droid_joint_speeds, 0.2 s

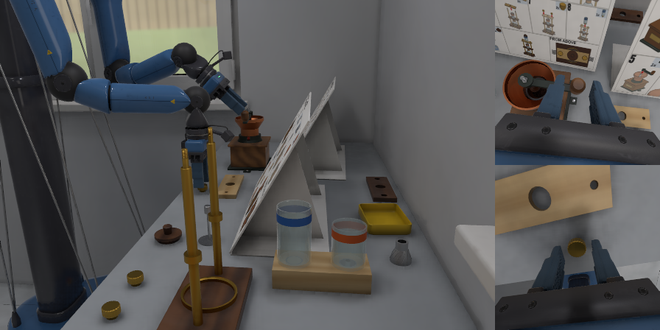R joints -19 6 79 0 -85 -161, 449 -89 32, 0 0 -100, 0 -100 0, 42. L joints -27 -3 110 -26 -68 -153, 535 86 209, 71 9 -70, 2 -99 -11, 38. Torso joints 771. Base. Camera 765 -1145 397, -16 94 -28, 99 16 -3

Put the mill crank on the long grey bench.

[0.00, -0.11, 0.37, -0.02, -0.12, 0.00, 0.56, 0.09, 0.07, -0.36, 0.00, 0.35, 0.04, 1.00, 0.000, 0.000, 0.000, 0.00]
